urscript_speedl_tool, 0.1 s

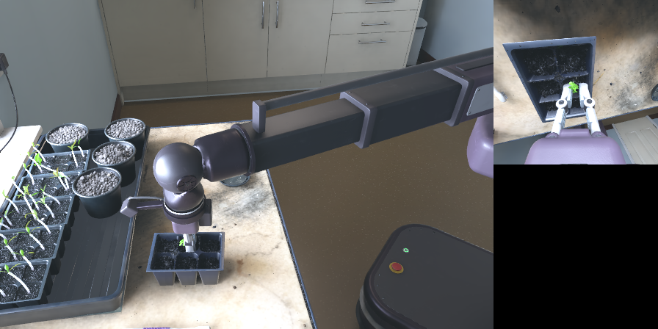R -100 553 490, -1 99 14, -2 -14 99, 10. Camera 1407, 0 61 79, 100 0 0

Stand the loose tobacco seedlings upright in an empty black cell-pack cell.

speedl(in_tool([0.001, 0.008, -0.060, 0.00, 0.00, 0.00]), a=5)
rq_move(219)
